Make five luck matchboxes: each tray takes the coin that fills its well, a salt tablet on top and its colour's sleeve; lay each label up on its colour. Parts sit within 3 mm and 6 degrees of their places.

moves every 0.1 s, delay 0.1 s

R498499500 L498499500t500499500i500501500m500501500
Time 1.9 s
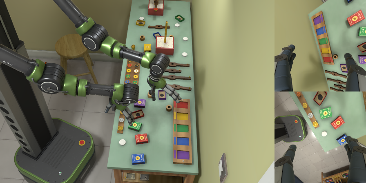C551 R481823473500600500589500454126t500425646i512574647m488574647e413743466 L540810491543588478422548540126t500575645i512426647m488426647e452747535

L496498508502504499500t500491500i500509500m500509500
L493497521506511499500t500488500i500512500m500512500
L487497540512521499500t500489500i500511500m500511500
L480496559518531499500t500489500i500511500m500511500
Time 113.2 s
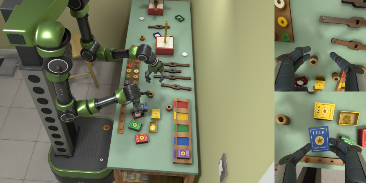C551 R505856512517599502511500401043t500470645i512530646m488530646e415821481 L531856563500600500600500493052t500535645i512466647m488466647e434821590

L499497504495471492500m500493500
L498496505493462490500
L498496506491455489500
L498497507489453489500
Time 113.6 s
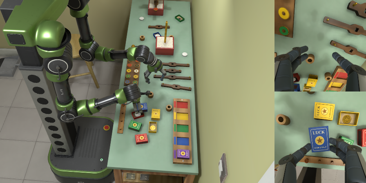C551 R505856512517599502511500401043t500470645i512530646m488530646e415821481 L531855564508600496597493522065t500542645i512459647m488459647e430821592

L499498509487451489500
L498499511486451490500
L498498513485451490500
L498497514483452491500
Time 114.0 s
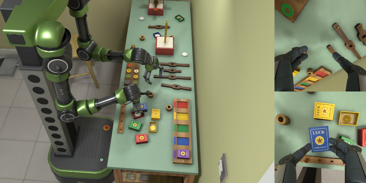C551 R505856512517599502511500401043t500470645i512530646m488530646e415821481 L531855566523597490572490569066t500542645i512459647m488459647e427821593

L498496516482452492500
L497495518480453493500
L497495520479453494500
L496495521478453494500
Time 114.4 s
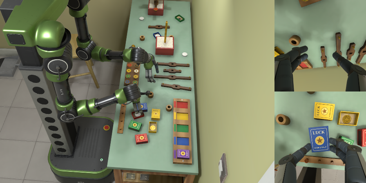C551 R505856512517599502511500401043t500470645i512530646m488530646e415821481 L530853571537592487528503596066t500542645i512459647m488459647e427821593

L496496523477454495500
L496496525476454495500
L496496527476455495500
L495496529475455496500
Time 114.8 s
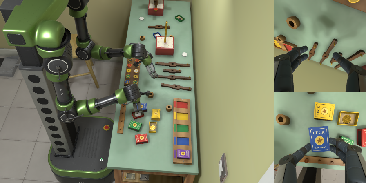C551 R505856512517599502511500401043t500470645i512530646m488530646e415821481 L530852578549586486480527594066t500542645i512459647m488459647e425821593

L495496531474456496500
L495497533473456497500
L495497535473456497500
L495497537472456497500
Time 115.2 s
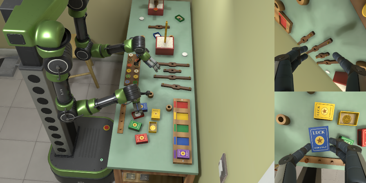C551 R505856512517599502511500401043t500470645i512530646m488530646e415821481 L529851588559580488443552564066t500542645i512459647m488459647e423821593

L495497539472457498500
L496498541472457498500
L496498543472457498500
L496498544471457498500
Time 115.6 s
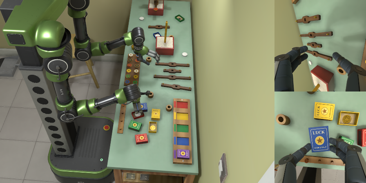C551 R505856512517599502511500401043t500470645i512530646m488530646e415821481 L528850602566575495425566507066t500542645i512459647m488459647e422821591

L496499546471457498500
L496499547471458499500
Rm500492498 L497499549471458499500
L497499550471458500500
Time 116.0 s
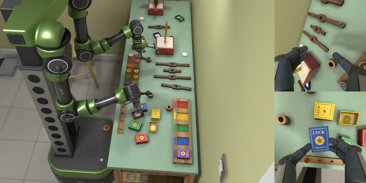C551 R505856512517599502511500401043t500470645i512530646m488530646e415821481 L527850615568574501433562460066t500542645i512459647m488459647e424821590

L498499550470458500500
L498498551470458501500
L499498550470458502500
L500497550471458502500
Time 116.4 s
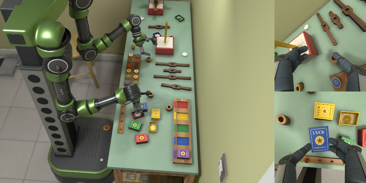C551 R505856512517599502511500401043t500469645i512530646m488530646e415821481 L527850631565576507461541418066t500542645i512459647m488459647e430821593

L501498549471458503500
L502497549471457504500
L502498548470458504500
L503499546470458505500
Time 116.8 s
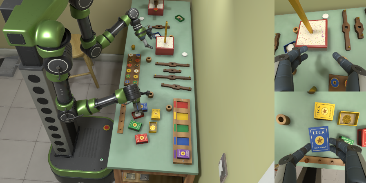C551 R505856512517599502511500401043t500469645i512530646m488530646e415821481 L527850646558581511503511401066t500542645i512459647m488459647e436821599

L504500545471458506500
L505501543471457507500
L506502541472457508500
L507503540472457508500
